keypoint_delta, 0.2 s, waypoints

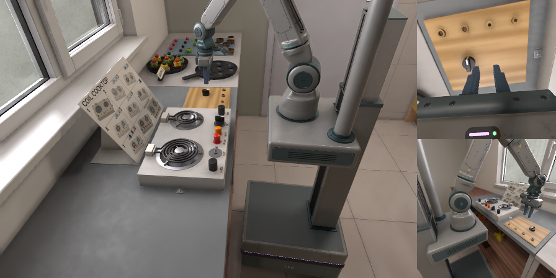R -32 554 1186, 0 100 0, -18 0 -98, 24. Base. Camera 668, -3 60 80, 100 4 0

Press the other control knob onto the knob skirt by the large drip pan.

R491542552500500499499500499 B500500500
